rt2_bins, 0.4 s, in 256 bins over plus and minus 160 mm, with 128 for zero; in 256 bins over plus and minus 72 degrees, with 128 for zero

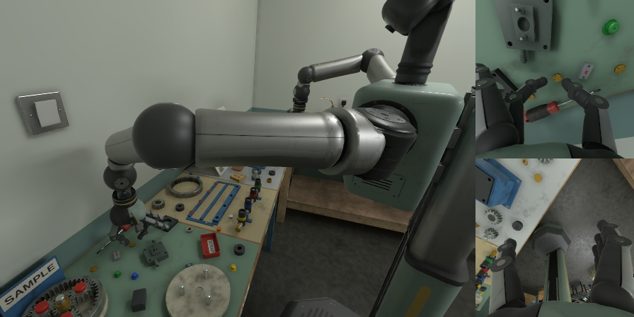R 471 -364 175, 0 -1 -100, -48 -88 1, 126, tips 0 -75 145, 23 74 147, 0 74 147, -23 74 147. L 596 469 33, 11 -3 -99, 23 97 0, 23, tips 0 21 145, 23 -101 131, 0 -20 147, -23 -100 131. Base. Camera 26 685 553, 56 -72 -42, -78 -63 3

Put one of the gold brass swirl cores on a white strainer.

0 128 128 128 128 128 128 0 128 128 128 128 128 128 128 128 128 128 128 128 128 127 128 128 128 128 209 128 128 128 128 128 128 128 128 128 128 128 128 128 128 128
